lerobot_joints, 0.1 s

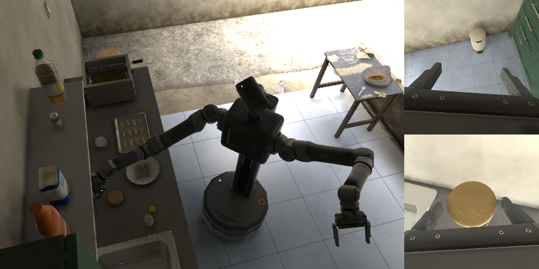R joints 61 40 40 19 -57 10, 799 -571 193, 71 -33 -63, -42 -91 0, 110. L joints 20 116 94 -96 80 35, 458 625 434, 48 48 -73, 53 -82 -20, 110. Torso joints 744. Camera 1189 291 1779, -53 -28 -80, -50 87 3
{"right_j1.pos": 61.3, "right_j2.pos": 40.3, "right_j3.pos": 39.8, "right_j4.pos": 18.7, "right_j5.pos": -56.9, "right_j6.pos": 9.8, "right_grip.pos": 100, "left_j1.pos": 19.5, "left_j2.pos": 116.3, "left_j3.pos": 94.1, "left_j4.pos": -95.8, "left_j5.pos": 80.2, "left_j6.pos": 34.9, "left_grip.pos": 100, "t1.pos": 743.6}

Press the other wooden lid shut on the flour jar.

{"right_j1.pos": 56.2, "right_j2.pos": 42.4, "right_j3.pos": 54.5, "right_j4.pos": 20.3, "right_j5.pos": -67.9, "right_j6.pos": 13.8, "right_grip.pos": 100, "left_j1.pos": 19.6, "left_j2.pos": 116.2, "left_j3.pos": 94.1, "left_j4.pos": -95.8, "left_j5.pos": 80.3, "left_j6.pos": 34.8, "left_grip.pos": 100, "t1.pos": 743.6}
